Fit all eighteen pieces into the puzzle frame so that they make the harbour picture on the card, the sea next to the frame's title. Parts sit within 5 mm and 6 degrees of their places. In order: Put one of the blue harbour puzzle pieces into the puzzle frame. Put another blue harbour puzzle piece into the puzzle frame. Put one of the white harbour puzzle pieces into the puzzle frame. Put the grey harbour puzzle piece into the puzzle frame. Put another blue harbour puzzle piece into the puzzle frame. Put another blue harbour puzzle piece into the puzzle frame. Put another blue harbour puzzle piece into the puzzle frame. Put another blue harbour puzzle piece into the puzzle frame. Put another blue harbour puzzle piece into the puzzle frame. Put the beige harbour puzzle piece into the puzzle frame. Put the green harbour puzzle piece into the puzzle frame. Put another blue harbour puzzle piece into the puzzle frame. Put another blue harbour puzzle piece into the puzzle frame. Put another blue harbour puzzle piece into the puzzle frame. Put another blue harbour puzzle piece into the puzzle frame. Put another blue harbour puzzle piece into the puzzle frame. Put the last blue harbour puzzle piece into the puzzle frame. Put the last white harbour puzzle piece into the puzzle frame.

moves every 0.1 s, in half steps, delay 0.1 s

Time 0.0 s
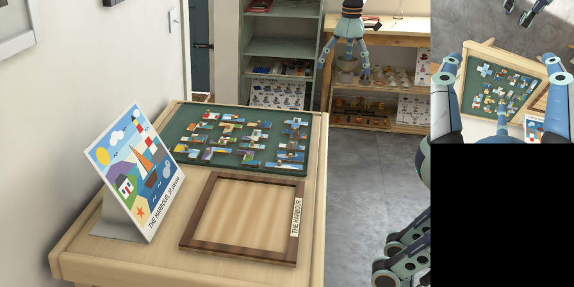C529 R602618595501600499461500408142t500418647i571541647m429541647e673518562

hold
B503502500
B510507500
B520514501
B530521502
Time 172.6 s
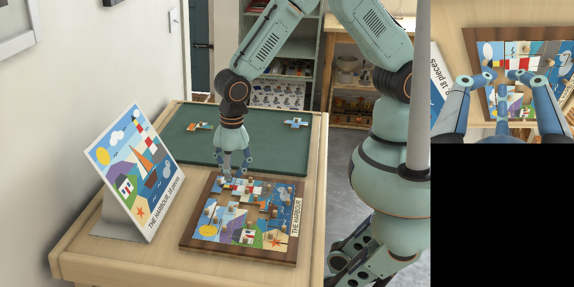C529 R511665512500600500570500429021t500481646i517510647m484509646e568539533

R561500605500522500500
R561500605500522498500
R561500605502522498500
R561500605502524498500
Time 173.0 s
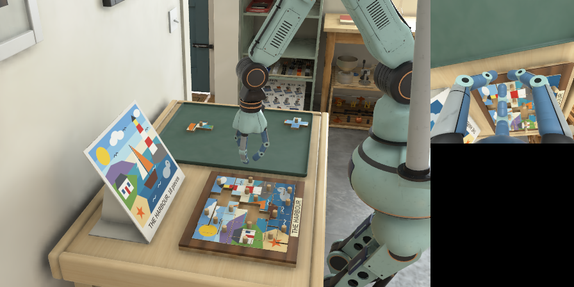C529 R525665536500600499557499418021t500481646i517510647m484509646e576532545

R561500607502524498500
R561500607502522500500
R561500607502522500500
R559500605502522498500
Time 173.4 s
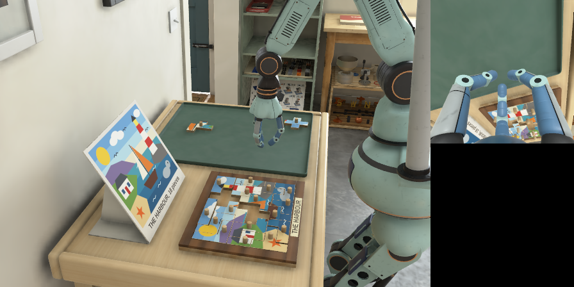C529 R538665559500600499541499409021t500481646i517510647m484509646e584528554

R559502605502524498500
R561500609502524498500
R561500607502522498500
R561500607502522498500
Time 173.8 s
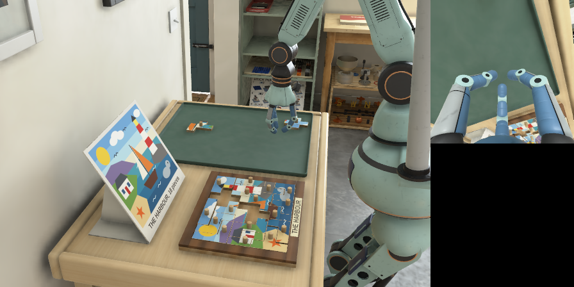C529 R552665582500600499524499403021t500481646i517510647m484509646e590527563

R561500609504524498500
R559502607504522498500
R551504591502518500500
R539508572502514500500
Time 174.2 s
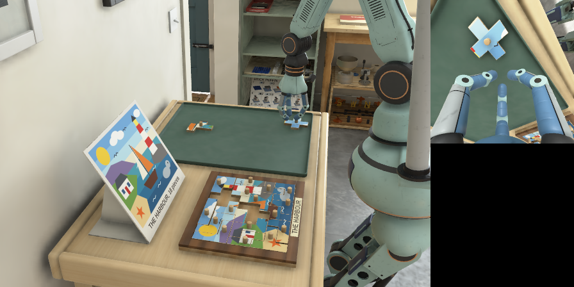C529 R565665604500600499507499400021t500481646i517510647m484509646e594527572

R525514548502510498500
R514516528502506498500
R506516514
R502512504
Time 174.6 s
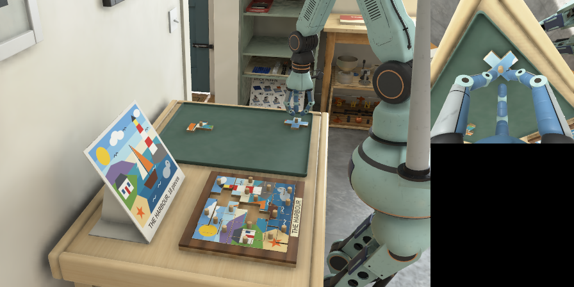C529 R572668615500600499499499400021t500481646i517510647m484509646e595530579

R500506500
R500502500
hold
hold
R500512500
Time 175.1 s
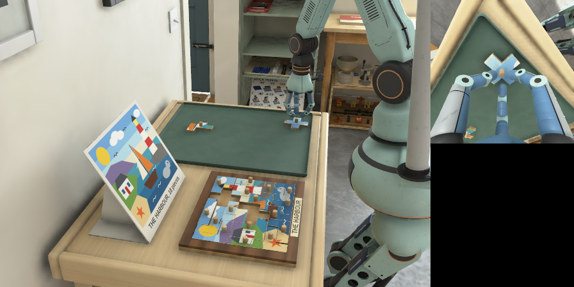C529 R572670616500600500499500400021t500481646i517510647m484509646e594531580

R498524500498502500500
R498528500
R500524500
hold
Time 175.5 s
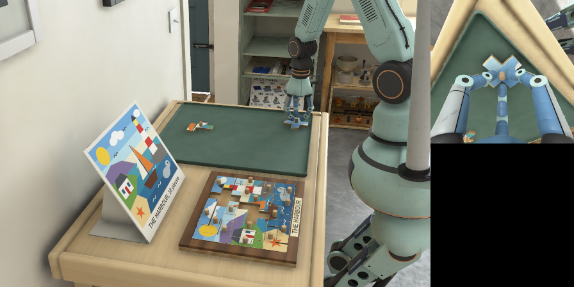C529 R572674616501600499498499400021t500481646i517510647m484509646e592533583

R500504500
hold
Rt500505500i496498500m504498500
hold
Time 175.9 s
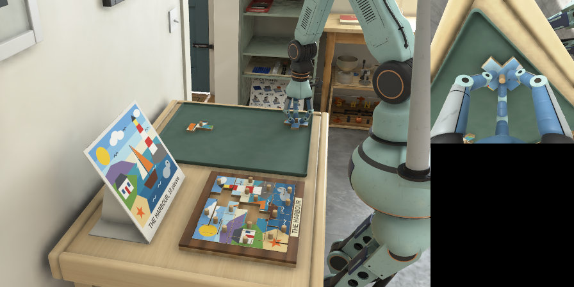C529 R572675616500600499498499400021t500482646i517510647m484509646e591534584

Rt500505500i496497500m504498500
Rt500505500i496497500m504498500
Rt500505500i496497500m504498500
Rt500505500i495498500m504497500
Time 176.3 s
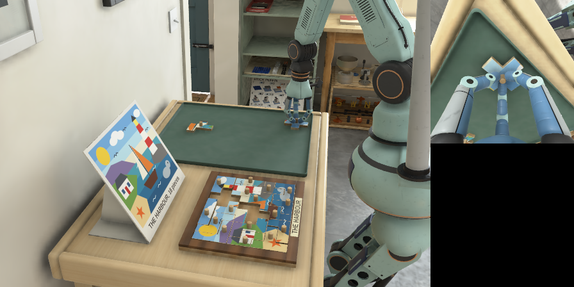C529 R572675616500600499498499400010t500488647i512507647m488507647e591534584

Rt500502498i497498498m502498498
Rt500505497i493496496m506496496
Rt500508495i489494493m510494493
Rm511494494
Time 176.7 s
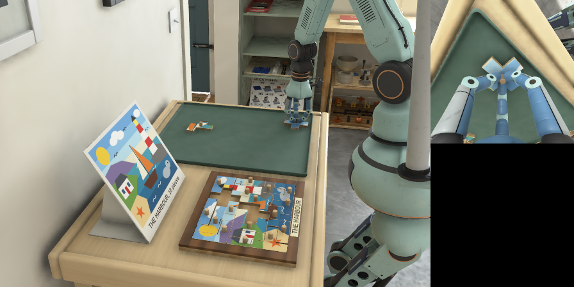C529 R572675616500600499498499400008t500489646i511506647m489506646e591534584

hold
Ri490494494
hold
hold
R500484500
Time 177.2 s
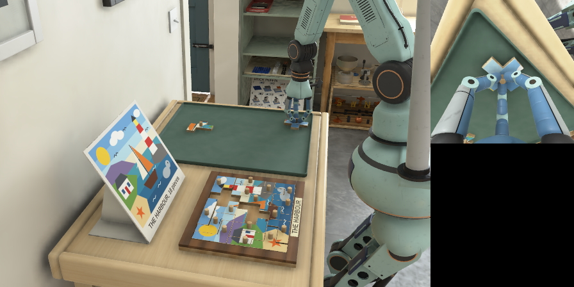C529 R572675616500600499498499400007t500489646i510506646m490506646e591534584

R500468498
R496458490502504500500
R490456478502508500500
R478462460502514500500
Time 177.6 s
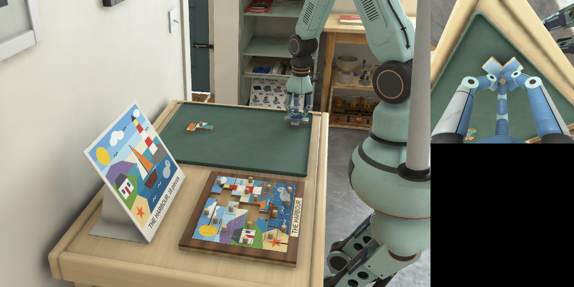C529 R572670615500600500497500400007t500489646i510506646m490506646e594530580

R463470440502522500500
R451484417500530502500
R441496399498538502500
R437500389498542500500
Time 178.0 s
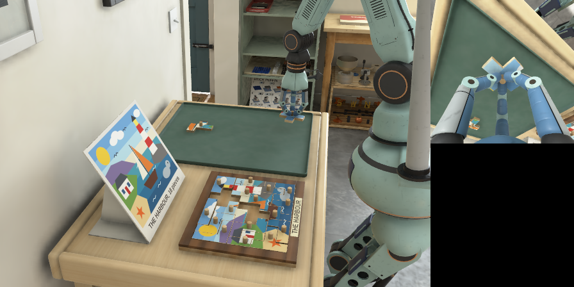C529 R564663603500600502481502402007t500489646i510506646m490506646e596526569

R435500389498542500500
R435500389498540502500
R435500389498540502500
R437500389496542502500
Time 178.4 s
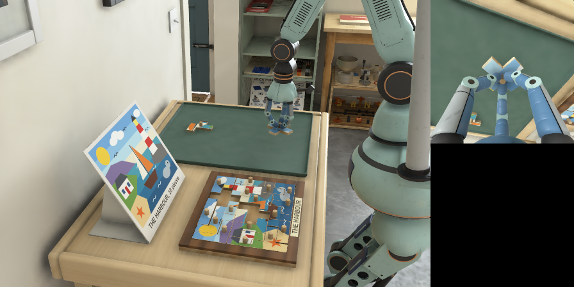C529 R550663579501600502452502412007t500489646i510506646m490506646e591526560

R437502389496542502500
R435502389496542502500
R437500389496540502500
R437500389498540502500
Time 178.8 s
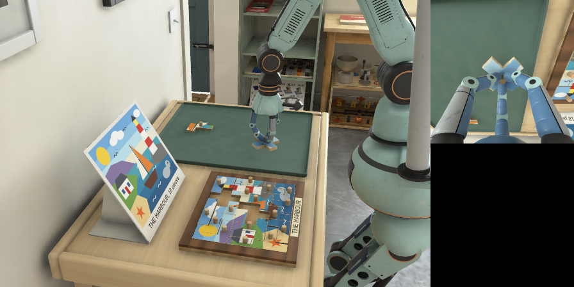C529 R536663555501600502427502432007t500489646i510506646m490506646e584528552

R435500389498540500500
R435502387496542500500
R435502389496542502500
R437500391498540502500
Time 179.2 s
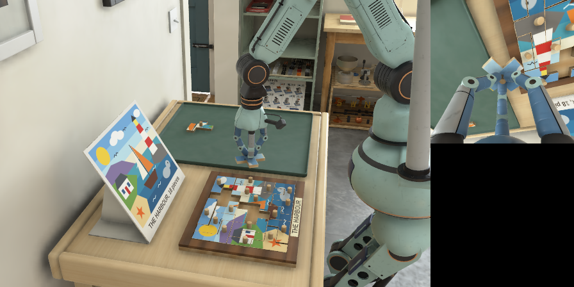C529 R522663531501600502410502457007t500489646i510506646m490506646e576533542

R439500393498540500500
R447504407498534500500
R457508426498526502500
R469514450498518502500
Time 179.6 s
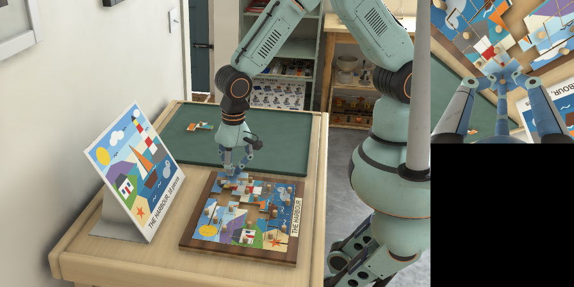C529 R510663508502600501401502485007t500489646i510506646m490506646e567540531

R482518472498512502500
R492522488
R498524496
R500522500498500500500
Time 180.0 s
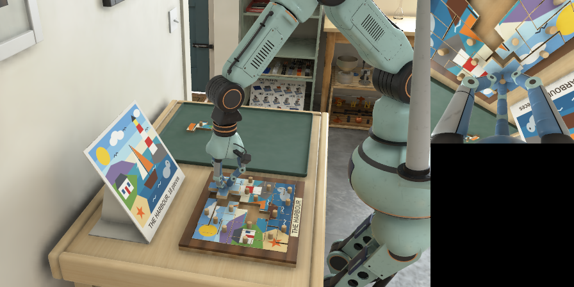C529 R505667501501600501400501494007t500489646i510506646m490506646e563545527

R500518500
R500510500
hold
hold
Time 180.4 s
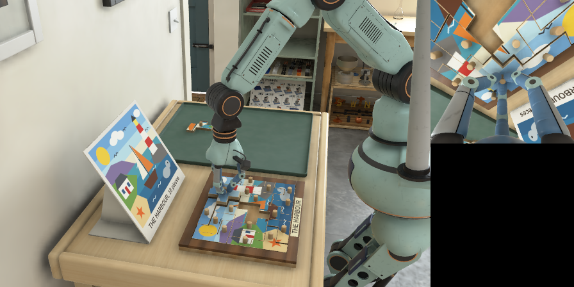C529 R505671501501600500400501495007t500489646i510506646m490506646e561547526

hold
R500502500
R500506500
R500508500
R500510500
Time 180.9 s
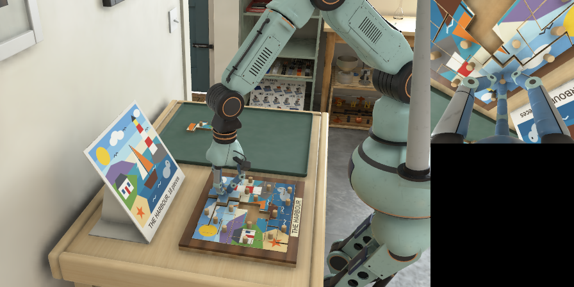C529 R505671501501600500400501494007t500489646i510506646m490506646e561547526

R500512500
R500510500
R500506500
R500504500
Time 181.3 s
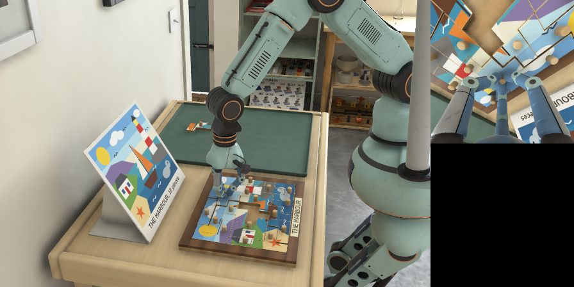C529 R505674501501600500400501494007t500489646i510506646m490506646e560548526

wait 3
Rt500504498i495497497m505497497
Rt500499500i499500500m501500500
Rt500498500i502501500m498501500
Rt500496500i503502500m496502500
Rt500494500i505503500m495503500
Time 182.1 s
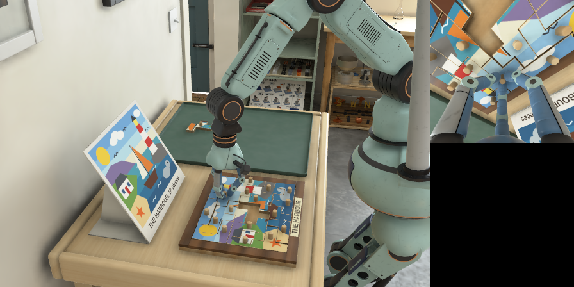C529 R505674501501600500400501494010t500487646i512507647m488507646e560548526

Rt500494500i505503500m495503500
Ri503502500m497502500
hold
hold
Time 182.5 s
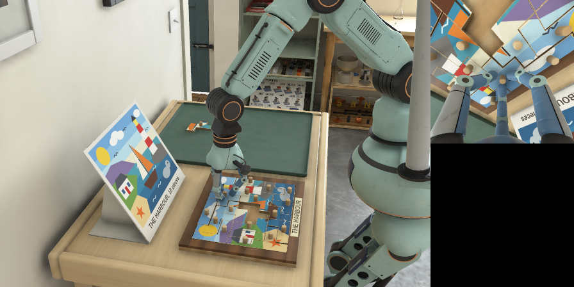C529 R505674501501600500400501494022t500481646i516509647m483510646e560548526

hold
R500486500
R500470502
R500464510
R498468522500502500500
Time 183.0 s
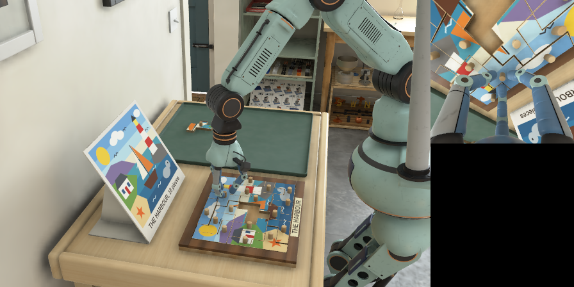C529 R505671501501600500400501494022t500481646i516509647m483510646e561547527

R492476542500508500500
R487484564500512500500
R483492590500514500500
R481498610500516500500
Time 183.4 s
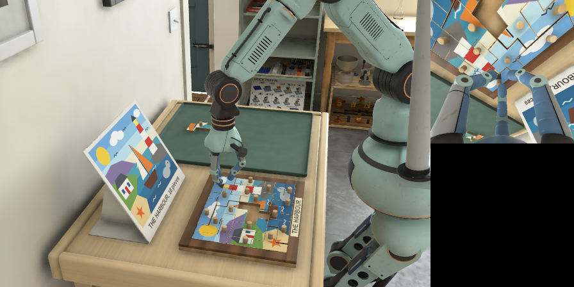C529 R504665510501600500400501500022t500481646i516509647m483510646e564543532

R481500618500518500500
R479500620500520500500
R479500618502520500500
R481500616502520500500
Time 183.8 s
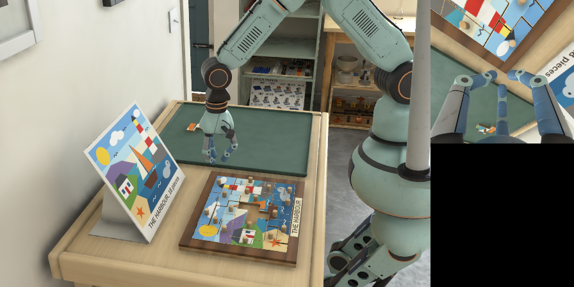C529 R499665535501600499401501513022t500481646i516509647m483510646e563543544

R479500618502520500500
R479500618502518500500
R479500618502518500500
R479500616502520500500
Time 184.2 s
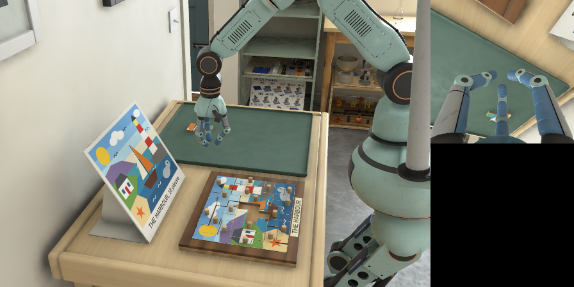C529 R495665561501600499404501527022t500481646i516509647m483510646e561546555

R479500616502520500500
R479500618502520502500
R479500616502518502500
R481500614502518500500
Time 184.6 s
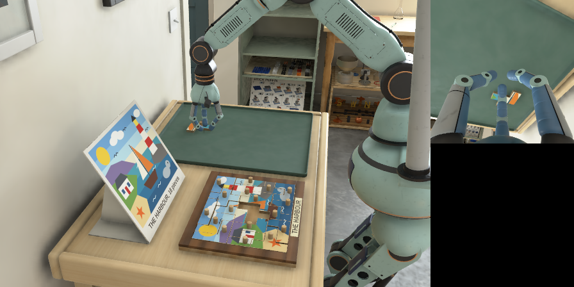C529 R491665586500600499409501542022t500481646i516509647m483510646e558551567

R485506596500516500500
R487510574500512500500
R491516552502508500500
R494518530502506502500
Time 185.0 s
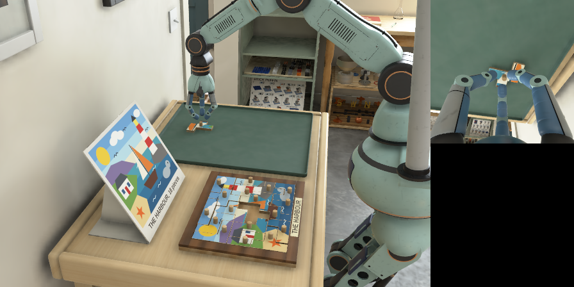C529 R487666609501600499415501552022t500481646i516509647m483510646e555561578

R496516514
R500514504
hold
hold
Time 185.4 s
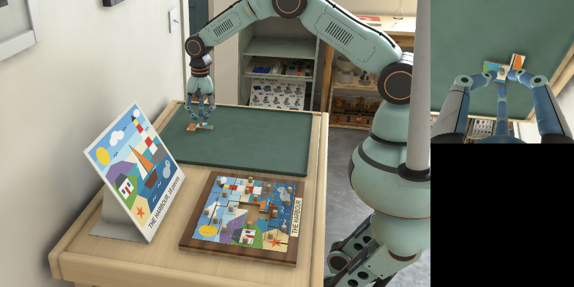C529 R487670612500600499416500554022t500481646i516509647m483510646e555563579

hold
R498512500500500498500
R498526500
R498530498
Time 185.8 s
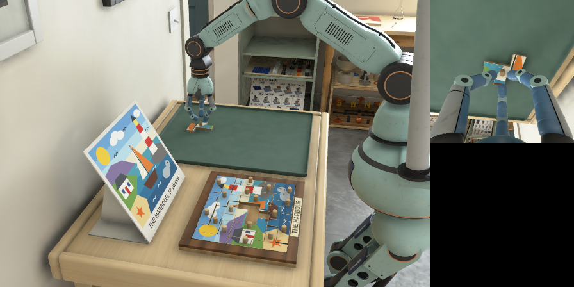C529 R487671612500600499416501554022t500481646i516509647m483510646e554564580

R500524498
R500512500
hold
hold
